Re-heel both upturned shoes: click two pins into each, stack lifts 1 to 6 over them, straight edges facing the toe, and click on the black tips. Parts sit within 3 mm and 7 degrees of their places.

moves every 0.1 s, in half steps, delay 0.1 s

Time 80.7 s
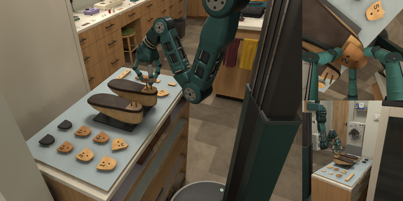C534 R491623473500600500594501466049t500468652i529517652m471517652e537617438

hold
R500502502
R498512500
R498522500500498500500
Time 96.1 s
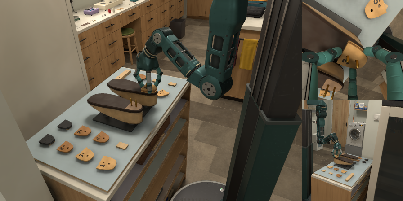C534 R491632473500600500589500455054t500466652i531518652m469518652e550604425

R500490500i504502500
R499474504
R498462512
R492460543498502500500
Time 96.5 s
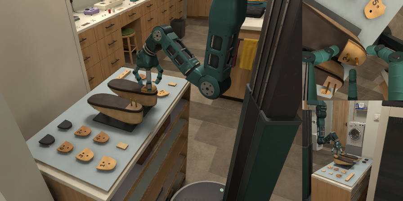C534 R491629474500600501589500455065t500459652i535520652m464521652e549604426

R485468577498504500500
R479482600500504500500
R478494610500504500500
R479498614500504500500
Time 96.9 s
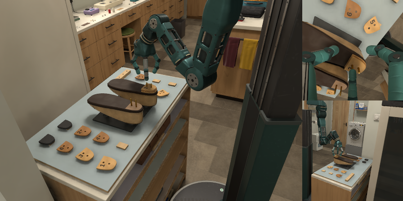C534 R488623487500600500588500453065t500459652i535520652m464521652e540603437

R480498610502504500500
R480500608502504500500
R478504610502504500500
R478514610502506500500
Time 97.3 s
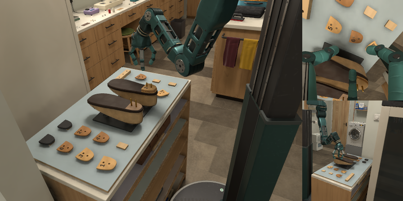C534 R484623514500600499587500450065t500459652i535520652m464521652e531597454

R478526606
R482546596502504500500
R483564586502504500500
R488580565502504500500
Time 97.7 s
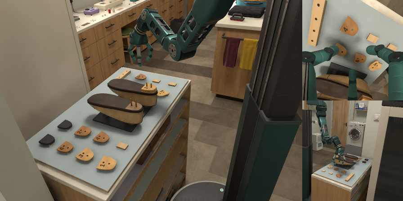C534 R480630536501600499585499447066t500459652i535520652m464521652e526588469

R491588545504504503500
R494584525504504503500
R496572514502504500500
R497554504502502500500
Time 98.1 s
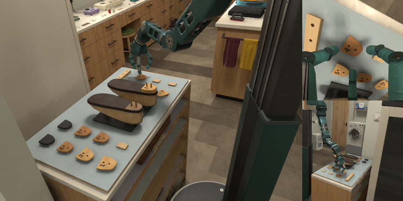C534 R478647545500600499583499445066t500459652i535520652m464521652e523581477

R498536500
R498518500
hold
hold
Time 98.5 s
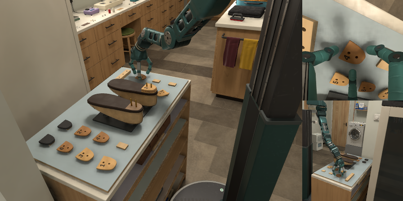C534 R478654545500600500583500444066t500459652i535520652m464521652e522579479

hold
R502514498t500502500i498499500m502499500
R503528496t500508500i494496500m507496500
R502522498t500511500i490494500m510494500
Rt500510500m510494500
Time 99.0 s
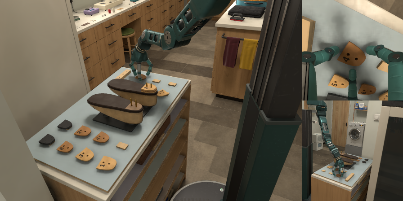C534 R478657545500600500583500444061t500462652i534519652m466520652e522578479

Rt500503499i496498499m504498499
Rt500506498i491495497m509495497
Rt500511496i485491494m515492494
R500496498t500512496i484491494m515491494
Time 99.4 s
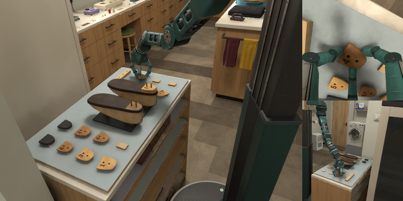C534 R478658545500600500583500444047t500469652i528516652m472516652e522578480

R500480500
R500458498
R501432492500498500500
R502412484500494500500
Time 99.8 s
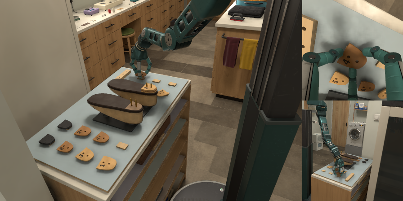C534 R478652545500600500583500444046t500470652i528516652m472516652e523580478

R507404469498494500500
R509406451498494500500
R512418431498494500500
R516434417498494498500
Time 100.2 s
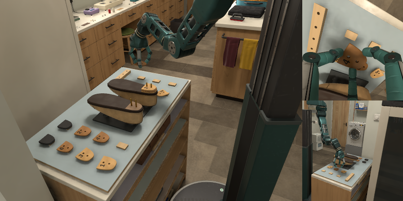C534 R480632537499600500586501448046t500470652i528516652m472516652e525586471

R518454404498494498500
R518472395498494500500
R520486390498494500500
R520496390498494500500
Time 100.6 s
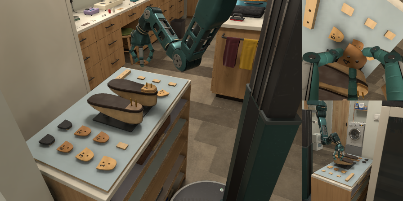C534 R483623516500600501588501452046t500470652i528516652m472516652e529594459

R520500390498494500500
R520502390498494500500
R520502394498494498500
R519502402498494498500
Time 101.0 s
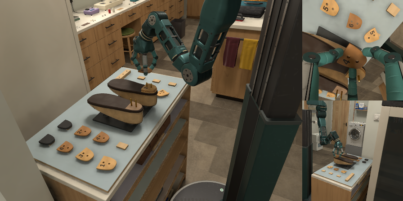C534 R488623493500600500589501455046t500470652i528516652m472516652e536601443

R515500415
R512500431498496500500
R509500451
R507502469
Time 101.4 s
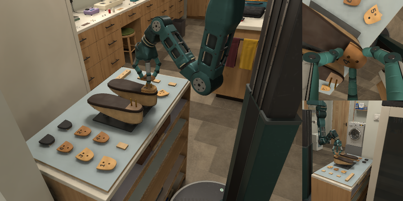C534 R490623477500600500591500458046t500470652i528516652m472516652e544604431

R502502484
hold
hold
hold
R498510500500498500500
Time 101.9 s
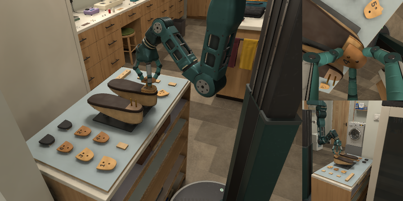C534 R491623473500600500591500458046t500470652i528516652m472516652e546604429

R498522500500494500500
R498524500
R498520500
R500518500
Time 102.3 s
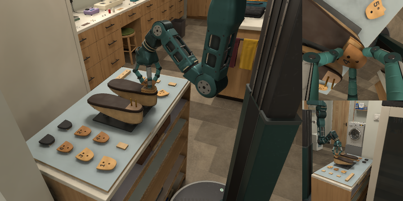C534 R491627473500600500592500461046t500470652i528516652m472516652e547604428

R500520500
R500518500
R500516500
R500512500
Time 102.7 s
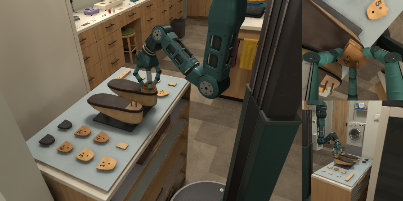C534 R491630473500600500592500461046t500470652i528516652m472516652e549604426

hold
hold
R500504500500500500500
Rt500507498i488494496m512494496
